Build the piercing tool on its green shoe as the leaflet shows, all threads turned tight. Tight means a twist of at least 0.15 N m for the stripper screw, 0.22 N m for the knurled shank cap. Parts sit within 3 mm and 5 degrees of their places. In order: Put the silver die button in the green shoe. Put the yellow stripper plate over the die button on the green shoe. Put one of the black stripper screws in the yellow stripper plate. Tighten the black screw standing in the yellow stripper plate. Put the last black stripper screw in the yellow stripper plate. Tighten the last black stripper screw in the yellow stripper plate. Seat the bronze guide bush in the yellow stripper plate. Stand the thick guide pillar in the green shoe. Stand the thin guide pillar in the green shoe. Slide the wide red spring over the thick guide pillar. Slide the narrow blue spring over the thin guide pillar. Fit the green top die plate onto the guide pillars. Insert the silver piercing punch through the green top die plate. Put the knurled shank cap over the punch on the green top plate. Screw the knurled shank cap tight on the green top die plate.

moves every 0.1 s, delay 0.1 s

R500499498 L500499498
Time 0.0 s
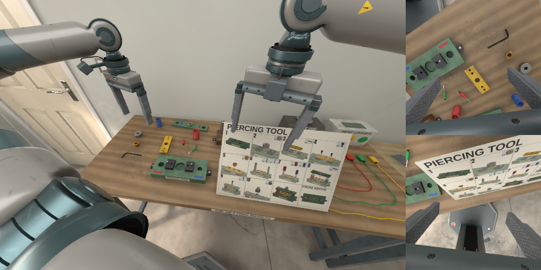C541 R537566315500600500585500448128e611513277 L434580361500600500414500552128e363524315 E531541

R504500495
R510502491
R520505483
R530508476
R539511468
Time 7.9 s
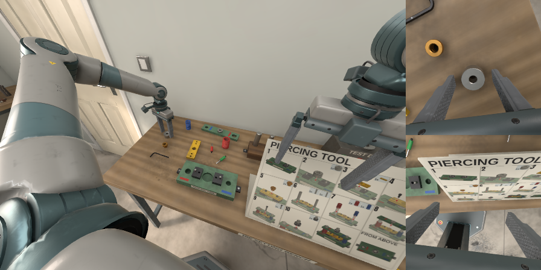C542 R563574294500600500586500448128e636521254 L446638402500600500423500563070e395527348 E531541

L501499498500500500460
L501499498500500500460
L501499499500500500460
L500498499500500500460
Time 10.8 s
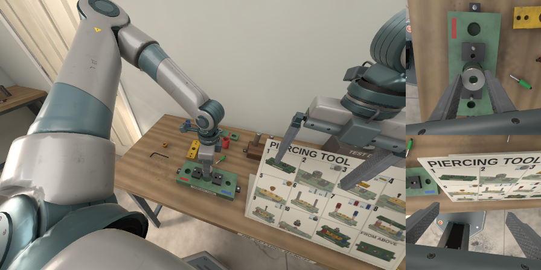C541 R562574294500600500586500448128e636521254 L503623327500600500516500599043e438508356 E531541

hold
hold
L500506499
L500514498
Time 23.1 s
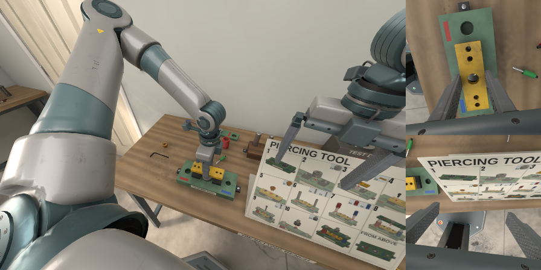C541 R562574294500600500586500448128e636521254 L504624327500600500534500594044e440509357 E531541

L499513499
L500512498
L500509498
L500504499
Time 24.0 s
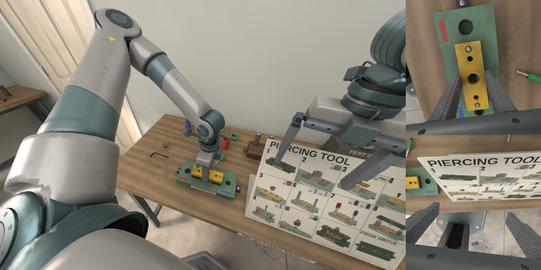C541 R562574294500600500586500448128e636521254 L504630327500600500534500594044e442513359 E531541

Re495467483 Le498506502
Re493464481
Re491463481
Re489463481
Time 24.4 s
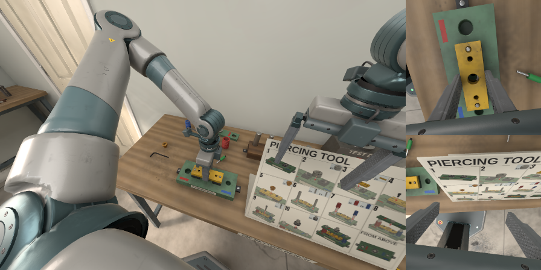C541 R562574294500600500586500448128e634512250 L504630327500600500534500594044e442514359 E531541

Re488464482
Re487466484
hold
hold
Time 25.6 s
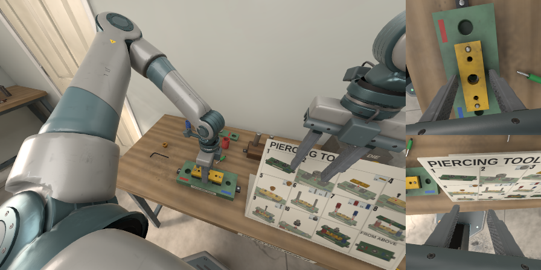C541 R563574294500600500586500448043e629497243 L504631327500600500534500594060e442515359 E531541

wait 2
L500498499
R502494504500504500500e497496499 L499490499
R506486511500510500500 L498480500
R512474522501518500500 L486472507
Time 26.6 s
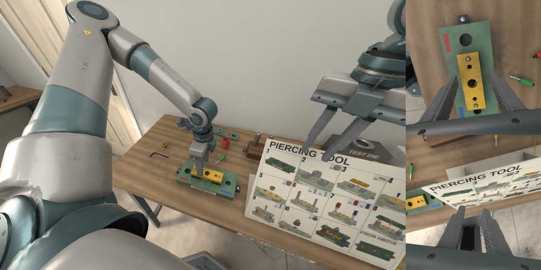C541 R568565303499600500570500428032e626493242 L497621332500600500534500594060e427510355 E531541

R530475556500538499500e479493521 L438490538
R532492557501539500500e481500527 L438491538
R532511555501541499500e484507530 L438491538
R529531548501542499500e488513531 L438491538500500501500
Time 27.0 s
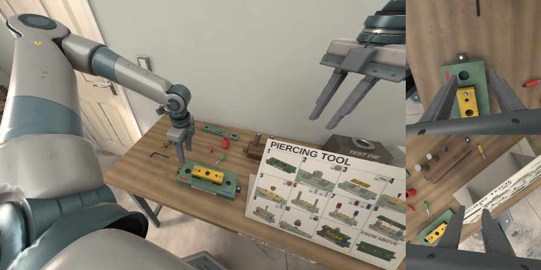C541 R577555321499600499534499406032e620490247 L478617344501600500534500594060e399517347 E531541

R525547541501541499500e492518530 L438491538
R520558533501540499500e496521527 L439491537
R516564526501538499500e498523526 L442491536
R513567521501537499500e499524525 L451492530
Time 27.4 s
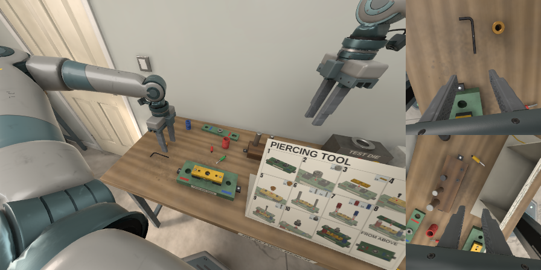C541 R586567336500600499488499401032e617494256 L458614357501600500534500594060e376531335 E531541

R511569518501536500500e499526524 L461493524
R511569517501536500500 L475495515
R511568516501536500500
R511566516501535500500e501537526 L495498502
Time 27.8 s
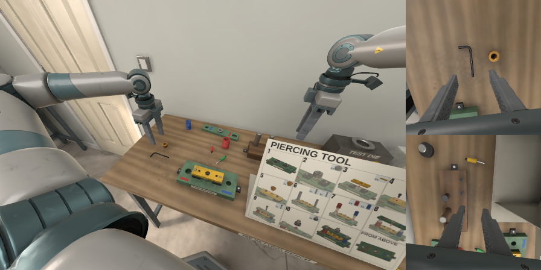C541 R590589343500600499449499414032e617502264 L445613366501600500534500594060e367542329 E531541

R510563515501533499500e503540524
R508553513501528499500e502536521
R506541510501522500500e502532517
R504525505501514500500e501520510
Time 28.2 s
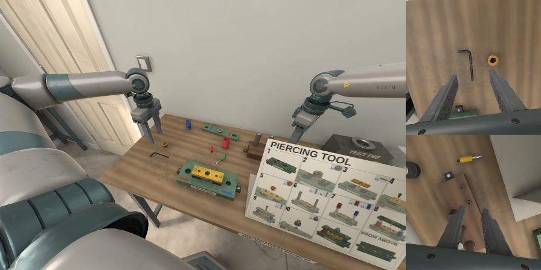C542 R593611348500600499421500439032e617514271 L443612367500600500534500594060e367543328 E531541

R502512502e501514506
hold
hold
hold
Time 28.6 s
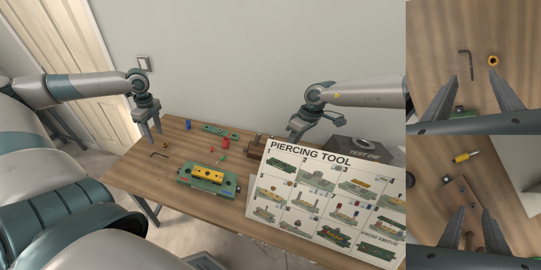C542 R594617350500600500414500449032e618518273 L443612367500600500533500594060e367543328 E531541

hold
hold
hold
L501498499
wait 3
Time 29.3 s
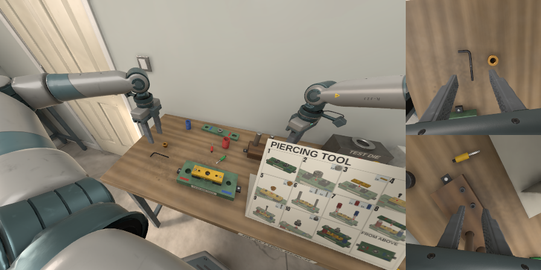C541 R594617350500600500414500449032e618518273 L443612367500600500533500594060e367543328 E531541

R500508499
R500517499
R500528500
R500532500
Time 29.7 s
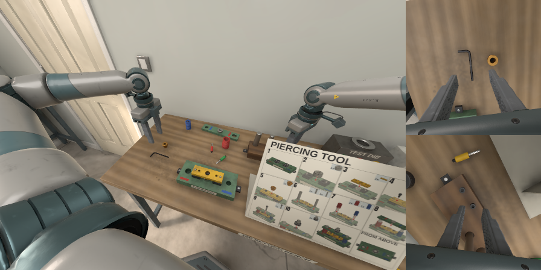C541 R594619350500600500414500449032e618520274 L443612367500600500533500594060e367542328 E531541

R500530500
R499524499
R499514499e502516505
Re502511503
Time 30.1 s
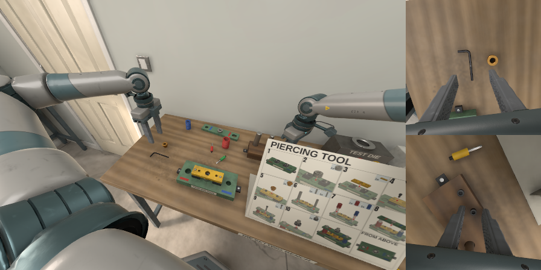C542 R594629350500600500414500449032e618525276 L443612367500600500533500594060e367542328 E531541

hold
hold
hold
R501499498500500500468
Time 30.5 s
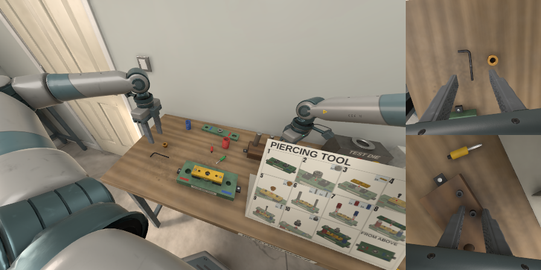C541 R594631350500600500414500449032e619528277 L443612367500600500533500594060e367543328 E531541

hold
hold
hold
R500497499
R500488499
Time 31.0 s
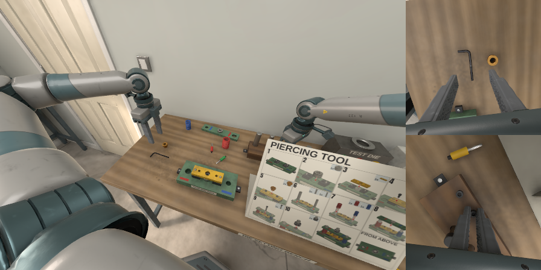C542 R594631350500600500414500449012e619528276 L443612367500600500533500594060e367543328 E531541

R500476499
R499459499500499500500
R495447500500497500500 L500498498
R479450505500485500500
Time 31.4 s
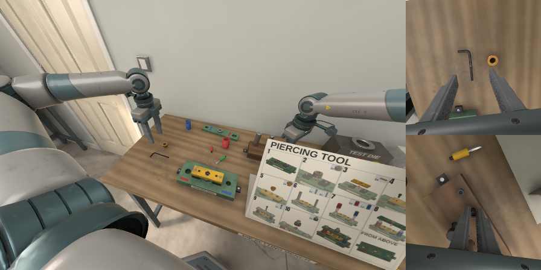C542 R594625350500600500414500449012e619525275 L443612367500600500533500594060e367543328 E531541

R461462511500472500500e476488514
R443479516499460500500e467499525
R434489518500454500500e463505529
R430495515500451500500e463510530
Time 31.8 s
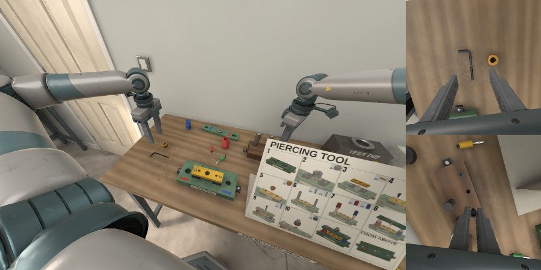C541 R584611354500600500429500430012e614519278 L443612367500600500533500594060e367543329 E531541

R429497510500450501500e464511527
R429497505500449501500
R428498500500449501500
R428498495500450501500
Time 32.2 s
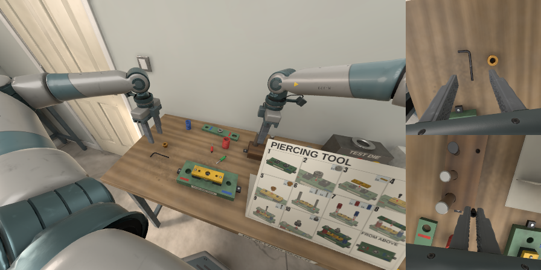C542 R561610358500600499477499403012e602521286 L443612367500600500533500594060e367542328 E531541

R428499489500450501500
R429500483500450501500
R431502477501450500500e468505514
R434504471501449500500e469504513
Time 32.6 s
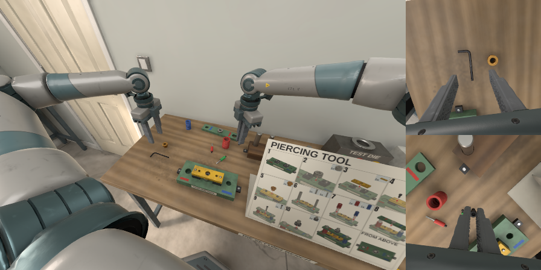C542 R538610356500600499533499406012e592524292 L443612367500600500533500594060e367542328 E531541

R436506467500449500500e471505511
R439509462500449501500e474508511
R441511459499450501500
R446512457500452501500
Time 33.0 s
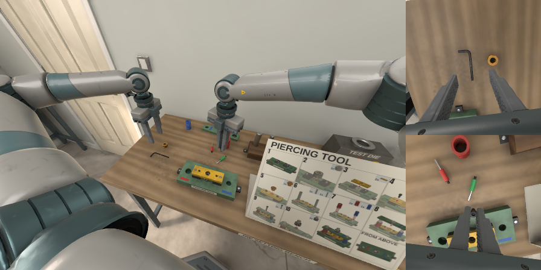C542 R517612347501600500579500439012e582525296 L444612367500600500533500594060e368542328 E531541

R450512457500455500500
R460510463500463500500
R470508471500472500500
R483504482499483501500
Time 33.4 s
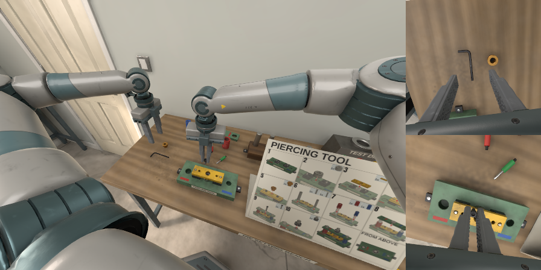C542 R500616334500600500599500486012e575528299 L444612367500600500533500594060e368542328 E531541

hold
hold
R500499498500500500500
hold
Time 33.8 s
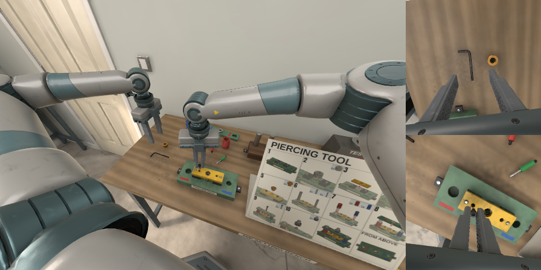C542 R495618330500600499600500501012e573529300 L444612367500600500533500594060e368542328 E531541

hold
hold
R500507500
R500513501501500500500
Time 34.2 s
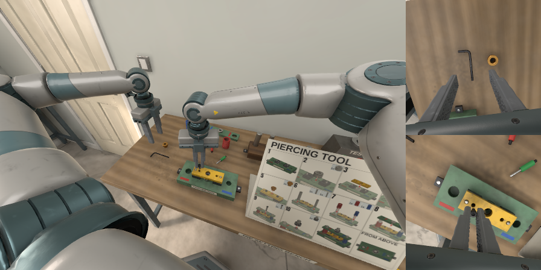C542 R495618330500600500600500501012e572529300 L444612367500600500533500594060e368542328 E531541

R500517501
R500515500
R500513499
R500513499
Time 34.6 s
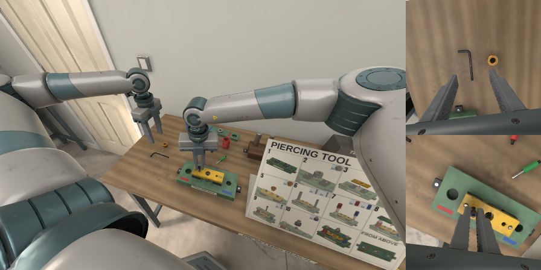C542 R495622330500600500600500501012e572532301 L444612367500600500533500594060e368542328 E531541

hold
R501505499
hold
hold
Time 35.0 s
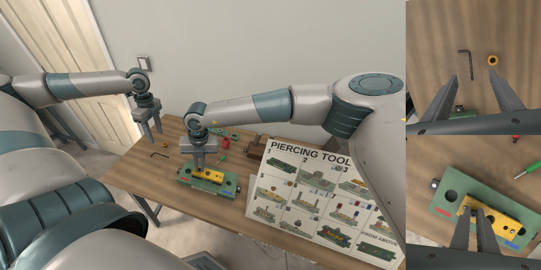C542 R495626330500600500600500501012e572534301 L444612367500600500533500594060e368542328 E531541

R500501499500523500500e494495500
R500501499500545500500
R500501499500564500500
R500501499500571500500
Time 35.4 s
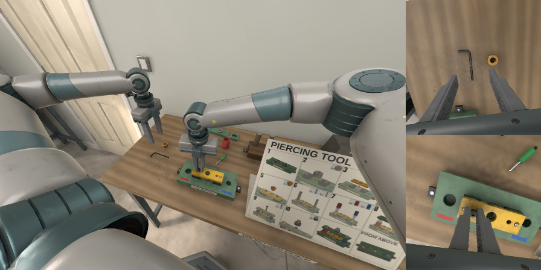C541 R495626331500600500596500474012e571532301 L444612367500600500533500594060e368542329 E531541

R500501499500573500500e490483497
R500501499501574500500
R500501499501573500500
R500501499501573500500
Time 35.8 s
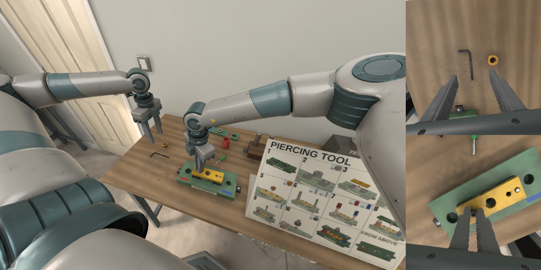C541 R495626331500600500548500412012e568527300 L444612367500600500533500594060e368542329 E531541

R500501499500573500500e486481495
R500500499501574500500
R500500499501574500500
R500500499501573500500
